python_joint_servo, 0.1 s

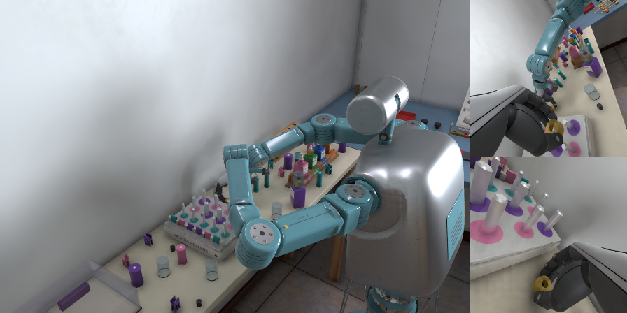R joints 99 -7 -99 59 62 -54 51, 623 123 818, 0 0 -100, 89 46 0, 23, tips 14 26 125, 24 64 126, 6 64 125. L joints 108 74 -74 121 104 -70 -4, 461 251 993, 0 0 -100, -60 80 0, 19, tips 15 -28 124, 23 -62 125, 6 -62 125. Torso joints 190. Base. Camera -221 1149 1784, 53 -68 -50, -79 -61 -2
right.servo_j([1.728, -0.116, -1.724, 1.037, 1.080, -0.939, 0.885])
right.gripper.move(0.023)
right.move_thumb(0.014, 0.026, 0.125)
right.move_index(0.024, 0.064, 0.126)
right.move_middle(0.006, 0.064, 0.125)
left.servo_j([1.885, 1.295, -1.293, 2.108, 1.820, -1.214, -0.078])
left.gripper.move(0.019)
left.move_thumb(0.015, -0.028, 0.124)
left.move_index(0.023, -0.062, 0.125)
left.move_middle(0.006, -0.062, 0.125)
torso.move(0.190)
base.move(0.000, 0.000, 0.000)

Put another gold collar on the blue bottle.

right.gripper.move(0.007)
right.move_thumb(0.016, 0.036, 0.122)
right.move_index(0.023, 0.058, 0.124)
right.move_middle(0.006, 0.061, 0.125)
left.gripper.move(0.004)
left.move_thumb(0.017, -0.048, 0.118)
left.move_index(0.022, -0.051, 0.122)
left.move_middle(0.006, -0.052, 0.120)
